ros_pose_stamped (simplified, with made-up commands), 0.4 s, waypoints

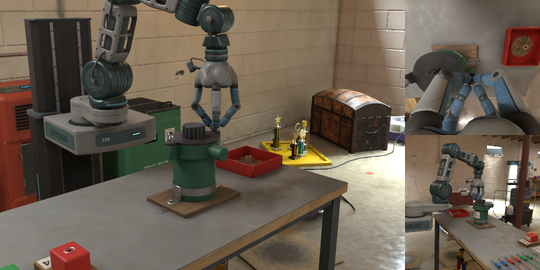R 551 112 197, 0 0 -100, 65 76 0, 15, tips 0 -17 156, 17 0 156, 0 17 156, -16 0 156. Base. Camera 1438 -670 486, -74 62 -27, 64 77 0
pose: {position: {x: 0.5510, y: 0.1121, z: 0.1973}, orientation: {x: -0.347, y: -0.938, z: -0.001, w: 0.001}}
gripper: {position: 0.0152}
thumb: {thumb_x: 0.0000, thumb_y: -0.0174, thumb_z: 0.1559}
index: {index_x: 0.0169, index_y: 0.0000, index_z: 0.1562}
middle: {middle_x: 0.0000, middle_y: 0.0168, middle_z: 0.1562}
ring: {ring_x: -0.0165, ring_y: 0.0000, ring_z: 0.1556}
base: {forward: 0.0000, left: 0.0000, turn_left: 0.000}

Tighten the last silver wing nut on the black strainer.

pose: {position: {x: 0.5510, y: 0.1121, z: 0.1972}, orientation: {x: -0.347, y: -0.938, z: -0.001, w: 0.001}}
gripper: {position: 0.0536}
thumb: {thumb_x: 0.0000, thumb_y: -0.0362, thumb_z: 0.1572}
index: {index_x: 0.0363, index_y: 0.0000, index_z: 0.1574}
middle: {middle_x: 0.0000, middle_y: 0.0361, middle_z: 0.1574}
ring: {ring_x: -0.0367, ring_y: 0.0000, ring_z: 0.1567}
